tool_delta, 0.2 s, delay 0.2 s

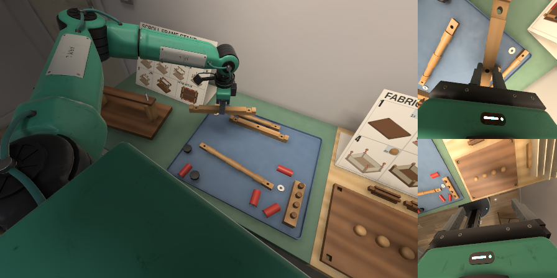R 499 264 61, 0 100 0, 80 0 -60, 110. L 52 528 550, 0 100 1, 8 -1 100, 23. Base. Head 37 53. Camera 652, 0 80 60, 100 0 0

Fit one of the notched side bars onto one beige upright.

R500500500500500500500 L586500445501500452477 B500500500 E499500
